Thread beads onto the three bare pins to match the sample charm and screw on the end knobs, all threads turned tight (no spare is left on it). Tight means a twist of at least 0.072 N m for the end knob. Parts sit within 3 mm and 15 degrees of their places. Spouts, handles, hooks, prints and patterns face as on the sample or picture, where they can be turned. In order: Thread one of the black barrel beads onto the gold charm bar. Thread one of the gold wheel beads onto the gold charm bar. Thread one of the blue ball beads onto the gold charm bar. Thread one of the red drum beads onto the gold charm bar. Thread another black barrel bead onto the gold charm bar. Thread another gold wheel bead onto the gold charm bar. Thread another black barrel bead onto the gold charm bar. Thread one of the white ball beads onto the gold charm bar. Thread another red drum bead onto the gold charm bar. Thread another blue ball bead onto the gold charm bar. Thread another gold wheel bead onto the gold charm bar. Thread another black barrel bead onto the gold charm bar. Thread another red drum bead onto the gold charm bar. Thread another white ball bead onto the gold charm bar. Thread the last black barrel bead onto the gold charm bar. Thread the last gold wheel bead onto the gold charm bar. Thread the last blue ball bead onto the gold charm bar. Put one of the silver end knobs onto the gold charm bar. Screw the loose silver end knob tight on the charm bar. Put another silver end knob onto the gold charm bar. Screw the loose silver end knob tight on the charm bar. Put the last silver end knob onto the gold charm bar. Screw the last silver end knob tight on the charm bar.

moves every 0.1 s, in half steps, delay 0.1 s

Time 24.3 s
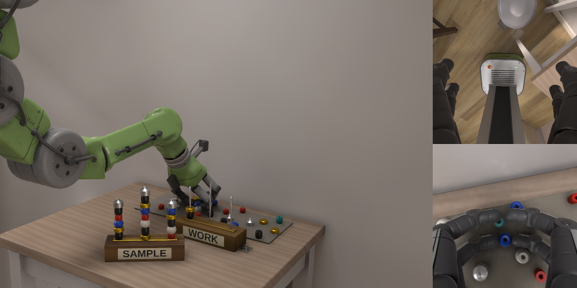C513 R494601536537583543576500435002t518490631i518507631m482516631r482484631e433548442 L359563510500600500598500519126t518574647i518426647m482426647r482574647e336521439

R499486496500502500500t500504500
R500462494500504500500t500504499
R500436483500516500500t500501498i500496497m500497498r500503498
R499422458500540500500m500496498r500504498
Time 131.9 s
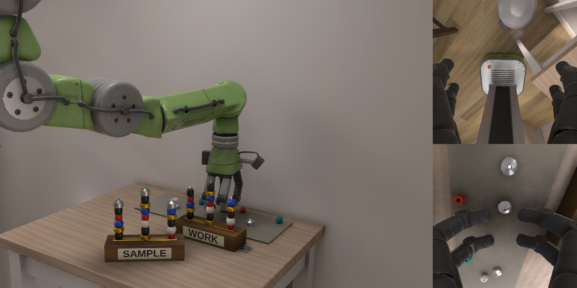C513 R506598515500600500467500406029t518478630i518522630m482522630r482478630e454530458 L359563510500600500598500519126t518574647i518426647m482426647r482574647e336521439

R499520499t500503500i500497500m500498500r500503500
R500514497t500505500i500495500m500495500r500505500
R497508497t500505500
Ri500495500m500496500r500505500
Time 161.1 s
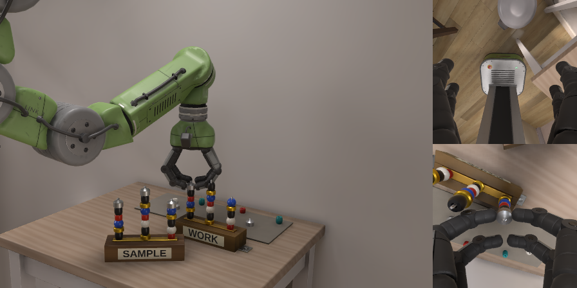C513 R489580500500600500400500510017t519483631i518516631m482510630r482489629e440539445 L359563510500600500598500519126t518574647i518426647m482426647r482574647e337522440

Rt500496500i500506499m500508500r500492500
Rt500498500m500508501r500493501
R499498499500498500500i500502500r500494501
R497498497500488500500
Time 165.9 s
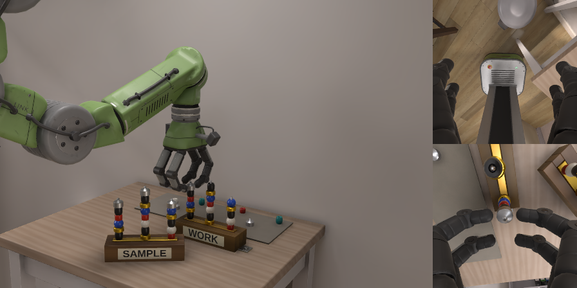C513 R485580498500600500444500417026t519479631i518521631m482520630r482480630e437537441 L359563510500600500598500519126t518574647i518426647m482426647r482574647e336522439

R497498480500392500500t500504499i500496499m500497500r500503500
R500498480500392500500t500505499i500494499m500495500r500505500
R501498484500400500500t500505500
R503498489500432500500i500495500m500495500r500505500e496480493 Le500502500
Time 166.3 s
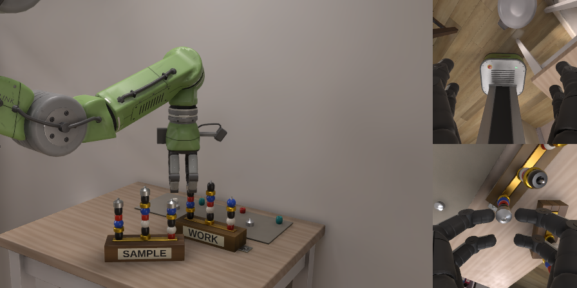C513 R484580494500600500523500403020t519482630i518518631m482518630r482482630e434533438 L359563510500600500598500519126t518574647i518426647m482426647r482574647e336522439

R501498493501466501500t500498500i500499500m500499500r500501500
R497498497500496500500t500504496i500491495m500492495r500508495
R496500501500526500500t500510493i500484489m500485490r500515490
R496500507500564500500t500508495i500486492m500488493r500512493
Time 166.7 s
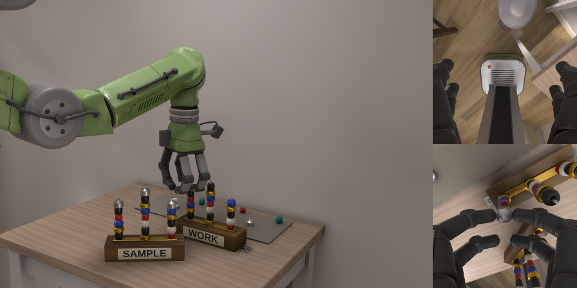C513 R485580493500600500552500415016t519483630i518515630m482513630r482486630e434530437 L359563510500600500598500519126t518574647i518426647m482426647r482574647e337522440

R496498513501594499500t500506498i500490496m500496499r500504499
R497496514501606499500m500498501r500502501
R500496514500606500500t500507498i500489496m500497500r500503500
R506498514500608500500
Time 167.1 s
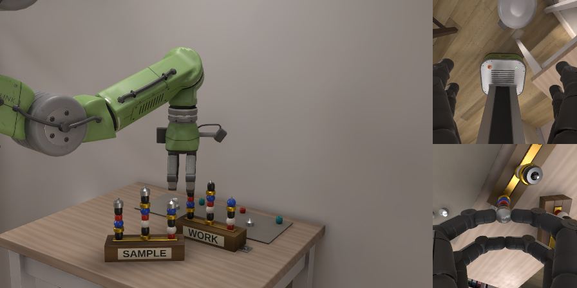C513 R484580496500600500492500400014t519484630i518514630m482506626r482493626e435534439 L359563510500600500598500519126t518574647i518426647m482426647r482574647e337522440

R509498514500608500500t500506497i500491495m500499499r500501499
R510500510500608500500t500504497i500492496m500501500r500500501
R513500507500608500500t500503498i500494497m500502501r500498501
R514498505500606500500t499502499i500496499m500503502r500496502
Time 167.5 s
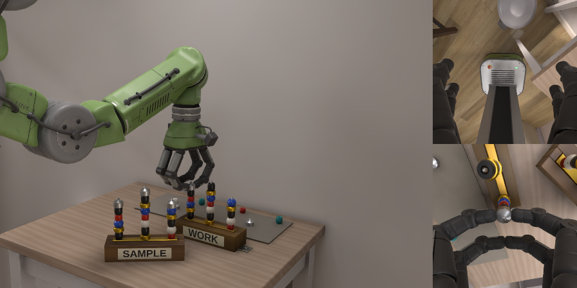C513 R486580499500600500422500438014t519484630i518514630m482507627r482493627e438538443 L359563510500600500598500519126t518574647i518426647m482426647r482574647e336522439

R514498503500600500500i500497499m500503502
R510498498500568500500t500501500r500497502
R504498499500536500500i500498499r500499501
R500500497500516500500t500501500i500499500m500499500r500501500
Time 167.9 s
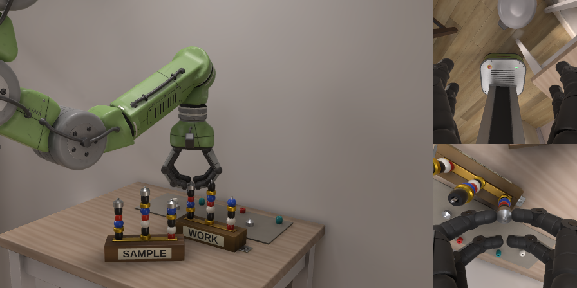C513 R489580500500600500400500502015t518484630i518515631m482510629r482489629e441541445 L359563510500600500598500519126t518574647i518426647m482426647r482574647e336522439

Rt500500499i500501500m500499499r500501499
R499498499501500499500t500499499m500500499r500500499
Rt500498499i500502500m500502499r500498499
Rt500497500i500503500m500503500r500497500
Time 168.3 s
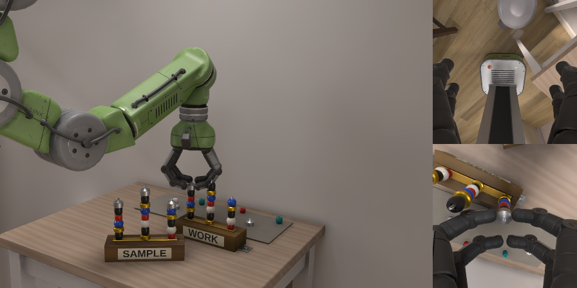C513 R489580500500600500400500510017t518483630i518516631m482509628r482490628e441541445 L359563510500600500598500519126t518574647i518426647m482426647r482574647e336522439

Rt500495500i500505500m500508501r500493501
Rt500497501m500508502r500492502
Rt500499501i500502500m500507502
hold
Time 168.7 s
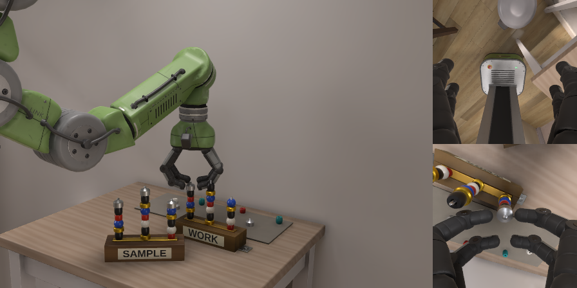C513 R489580500500600500400500510025t518479630i518520631m482516629r482484629e441542445 L359563510500600500598500519126t518574647i518426647m482426647r482574647e336522439

R497498497500494500500t500501500m500503501r500498501
R497498497500482500500e497488497 Le501502501
R491498497500452500500
R484498496500416500500r500499500
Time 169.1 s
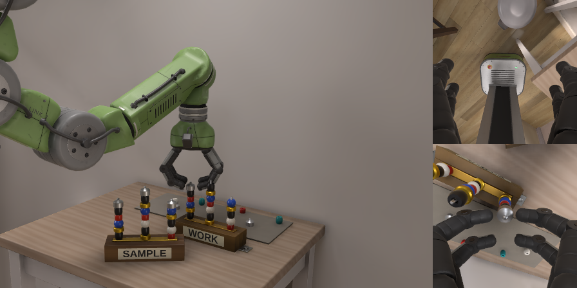C513 R489580500500600500400500503025t519479631i518520631m482520630r482480630e440540445 L359563510500600500598500519126t518574647i518426647m482426647r482574647e337522440

R483498492500396500500
R484498487500392500500
R486498486500392500500
R487498485500392500500
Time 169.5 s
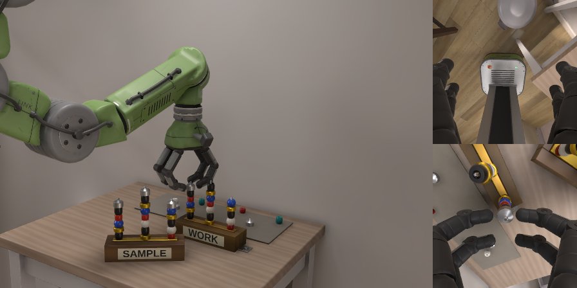C513 R486580499500600500423500436025t519479631i518520631m482520630r482480630e438537442 L359563510500600500598500519126t518574647i518426647m482426647r482574647e337522440

R491498483500392500500
R494498480501392501500
R497498480501392501500
R501498482500394500500
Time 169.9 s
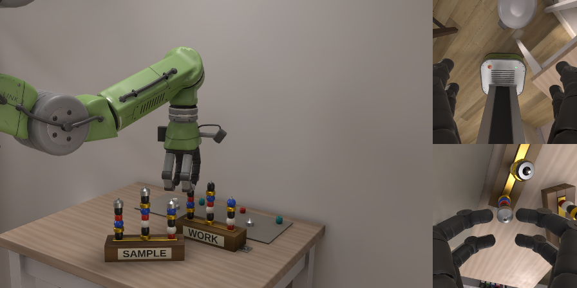C513 R484580496500600500495500400025t519479631i518520631m482520630r482479630e435533439 L359563510500600500598500519126t518574647i518426647m482426647r482574647e337522440

R503498486500418500500e496496493
R501498490500452500500e500506497
R500498494500478500500
hold
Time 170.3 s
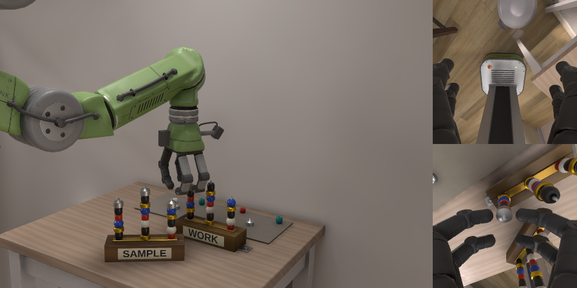C513 R485580493500600500553500415025t519479631i518520631m482520630r482479630e434532437 L359563510500600500598500519126t518574647i518426647m482426647r482574647e337522440

hold
Rt500501500i500499500m500499500r500501500
Rt500505500i500495500m500495500r500505500
hold
Rt500504500i500495500m500495500r500505500
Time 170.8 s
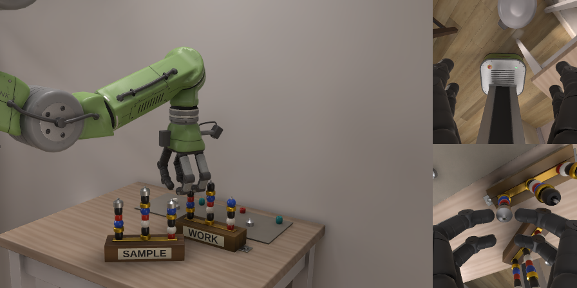C513 R485580493500600500555500417020t519482631i518518631m482518630r482482630e434532437 L359563510500600500598500519126t518574647i518426647m482426647r482574647e337522440

Rt499500500i500495500m500495500r500505500
Rt500498500i500499500m500495500r500505500
Ri500500499m500495500r500505500
Rm500495500r500505500
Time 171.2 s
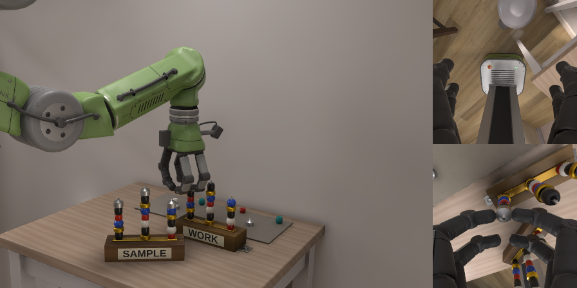C513 R485580493500600500555500416017t518482631i518516631m482512630r482488631e434532437 L359563510500600500598500519126t518574647i518426647m482426647r482574647e337522440

R499500499m500495500r500505500
Rm500495500r500505500
Rm500495500r500505500
Rt500507497i500492496m500493495r500507495
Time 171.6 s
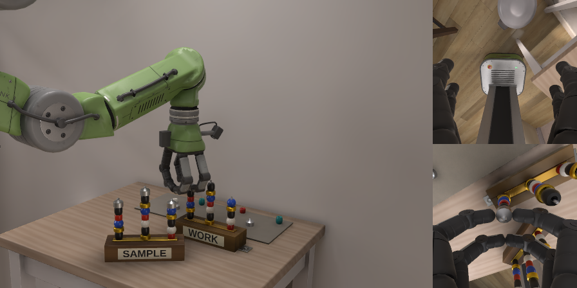C513 R485580493500600500555500416018t518482631i518516631m482507631r482493631e434532437 L359563510500600500598500519126t518574647i518426647m482426647r482574647e337522440

Rt500513494i500484491m500486490r500514490
Rt500516491i500478486m500481484r500519484
R499496499i500480487m500482486r500518486
Rt500515491i500478486m500480485r500520485
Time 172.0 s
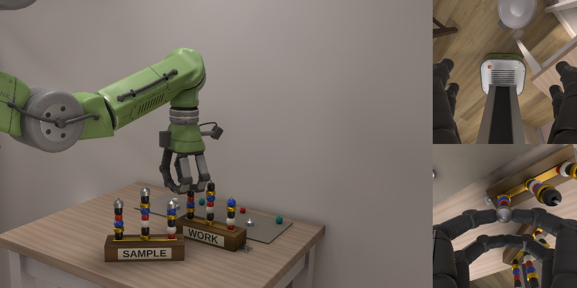C513 R485580493500600500555500416013t519486630i518514630m482506630r482494630e434532437 L359563510500600500598500519126t518574647i518426647m482426647r482574647e337522440

hold
R499498499501502499500t500514492
R499498499501510499500m500481486
R497498500500524500500
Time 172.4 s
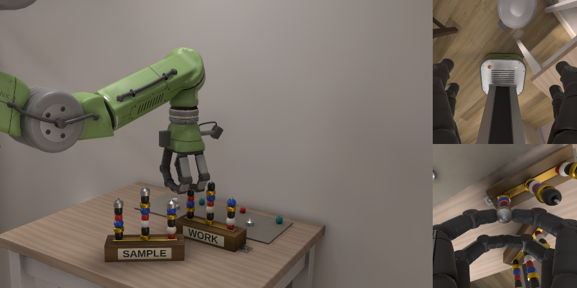C513 R485580493500600500553500415012t519486630i518514630m482505629r482495629e434532437 L359563510500600500598500519126t518574647i518426647m482426647r482574647e337522440

R496496507500554500500
R494498511500582500500
R496498513500594500500
R499498513501596499500
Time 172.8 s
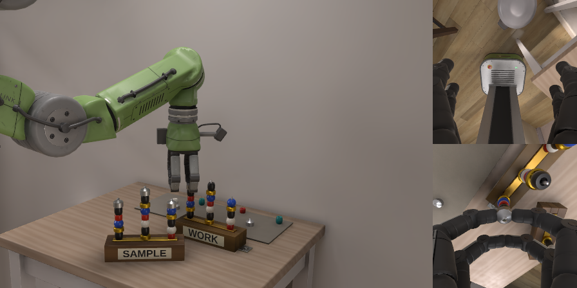C513 R484580495500600499509499400012t519486630i518514629m482505629r482495629e434534438 L359563510500600500598500519126t518574647i518426647m482426647r482574647e337522440

R503498514501598499500
R504496513501598501500
R507496510501598501500
R510498510501598499500
